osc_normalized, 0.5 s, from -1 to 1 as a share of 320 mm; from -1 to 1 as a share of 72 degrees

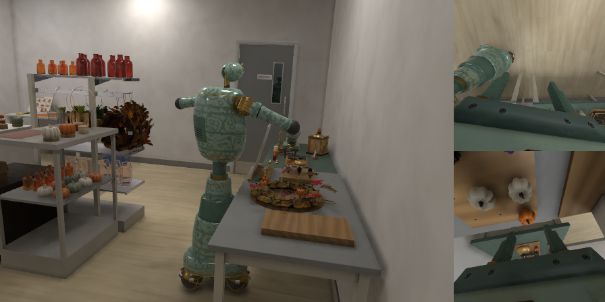R 527 -116 131, 28 38 -88, -79 62 2, 58. L 196 501 324, 0 0 -100, 83 55 0, 80. Base. Camera -1073 -1949 683, 49 85 -22, 87 -49 4

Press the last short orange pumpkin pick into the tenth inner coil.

[0.013, 0.011, -0.050, 0.001, 0.001, -0.012, -0.05, 0.000, 0.000, 0.000, 0.000, 0.000, 0.000, -0.45, 0.000, 0.000, 0.000]
